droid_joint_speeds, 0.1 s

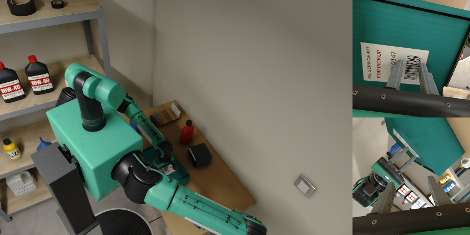R joints 69 62 -140 107 -146 -42 -56, 333 -211 157, 14 96 -24, -53 -13 -84, 59. L joints 53 14 -97 103 52 -84 -7, 376 -40 107, -1 0 -100, -98 17 1, 29. Torso joints 847. Base. Camera -199 -615 1406, 51 46 -72, 73 -68 8

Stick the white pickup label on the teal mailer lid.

[-0.06, 0.05, 0.08, -0.03, -0.10, -0.01, 0.08, 0.46, -0.01, 0.00, -0.01, -0.04, -0.01, 0.03, -0.03, 0.74, 0.004, 0.000, 0.000, 0.00]
